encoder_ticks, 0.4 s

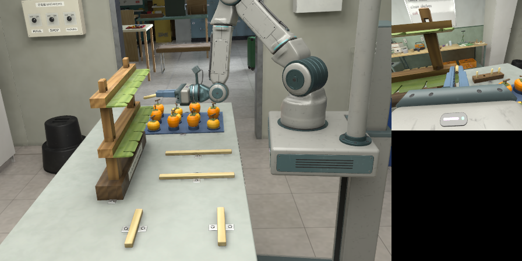R joints 37 42 20 141 -20 -85 -12, 573 -105 191, 100 -3 -2, -3 -100 -1, 9. Torso joints 582. Base. Camera 211 1263 581, 16 -92 -36, -99 -15 -5
2473,2523,2274,3650,1823,1077,1912,9,582,0,0,2048

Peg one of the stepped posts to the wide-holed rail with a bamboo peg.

2432,2624,2288,3622,1729,908,1846,0,583,0,0,2048
